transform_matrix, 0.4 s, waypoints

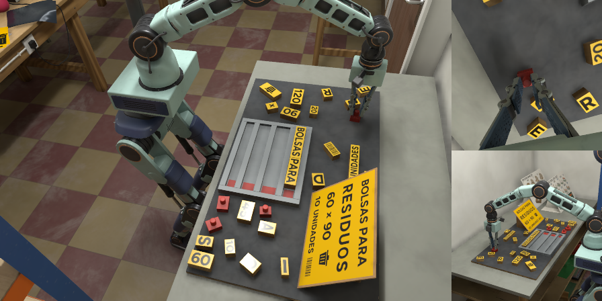R 671 96 56, 0 0 -100, -100 9 0, 19. Base. Camera 558 -835 869, -24 61 -75, 96 28 -8
matrix: -0.088 -0.996 0.001 0.671 -0.996 0.088 0.003 0.096 -0.003 -0.001 -1.000 0.056; gripper: 0.019
base: 0.000 0.000 0.000

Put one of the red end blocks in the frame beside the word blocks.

matrix: -0.088 -0.996 0.003 0.671 -0.996 0.088 0.003 0.096 -0.003 -0.003 -1.000 0.057; gripper: 0.008
